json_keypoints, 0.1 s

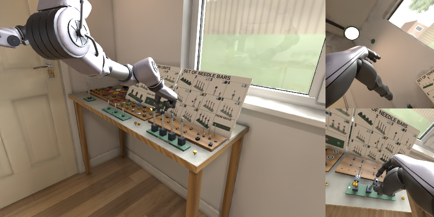R 261 -335 139, 12 17 -98, 79 -61 -1, 11, tips 15 27 125, 22 65 126, 5 43 74, -11 40 66, -27 38 59. L 288 257 449, 92 -15 -37, -34 20 -92, 96, tips 15 12 123, 26 -105 124, 5 -106 125, -16 -106 122, -40 -102 103. Base. Camera -446 -621 434, 87 35 -35, 38 -92 1
{"right": {"points": [246.3, -355.7, 256.2, 248.6, -325.9, 138.9, 273.5, -345.0, 138.7], "thumb": [14.5, 27.5, 124.8], "index": [22.0, 64.6, 125.6], "middle": [5.0, 43.2, 73.7], "ring": [-11.3, 39.9, 65.5], "little": [-27.1, 37.7, 59.1]}, "left": {"points": [178.4, 274.3, 493.3, 268.8, 268.5, 395.6, 308.1, 245.1, 502.2], "thumb": [15.0, 12.0, 123.1], "index": [25.9, -105.5, 124.4], "middle": [5.0, -106.2, 125.3], "ring": [-16.1, -106.3, 121.7], "little": [-39.7, -102.0, 103.2]}, "base": [0.0, 0.0, 0.000]}

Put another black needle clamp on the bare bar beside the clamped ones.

{"right": {"points": [245.9, -361.5, 269.3, 248.2, -331.9, 152.0, 272.8, -352.6, 151.6], "thumb": [14.7, 27.8, 124.7], "index": [21.8, 65.5, 125.6], "middle": [5.0, 43.2, 73.8], "ring": [-11.3, 39.9, 66.2], "little": [-27.3, 37.5, 58.7]}, "left": {"points": [178.5, 274.2, 493.5, 268.7, 268.5, 395.6, 308.3, 245.1, 502.1], "thumb": [15.0, 11.9, 123.1], "index": [25.9, -105.4, 124.4]}, "base": [0.0, 0.1, 0.000]}
